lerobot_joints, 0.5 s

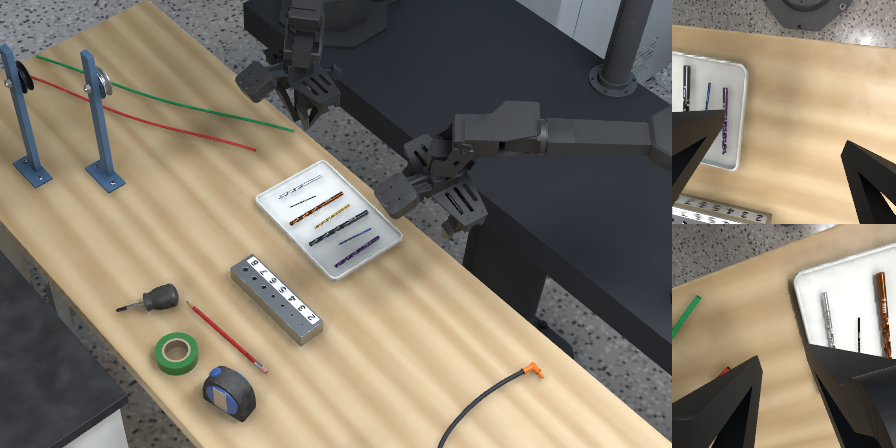R joints 41 11 95 -1 70 46, 377 -200 105, 6 2 -100, 7 100 3, 25. L joints 46 22 72 9 80 36, 381 100 143, -3 -18 -98, 15 97 -18, 66. Camera 1212 763 1383, -44 -46 -77, -75 66 3
{"right_j1.pos": 41.1, "right_j2.pos": 11.1, "right_j3.pos": 95.3, "right_j4.pos": -1.3, "right_j5.pos": 70.2, "right_j6.pos": 45.7, "right_grip.pos": 38, "left_j1.pos": 45.6, "left_j2.pos": 22.3, "left_j3.pos": 71.9, "left_j4.pos": 8.6, "left_j5.pos": 80.0, "left_j6.pos": 35.7, "left_grip.pos": 100}

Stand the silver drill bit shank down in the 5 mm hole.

{"right_j1.pos": 46.7, "right_j2.pos": 18.6, "right_j3.pos": 95.5, "right_j4.pos": -4.7, "right_j5.pos": 61.0, "right_j6.pos": 54.2, "right_grip.pos": 38, "left_j1.pos": 38.8, "left_j2.pos": 34.9, "left_j3.pos": 61.4, "left_j4.pos": 21.3, "left_j5.pos": 70.6, "left_j6.pos": 17.5, "left_grip.pos": 100}
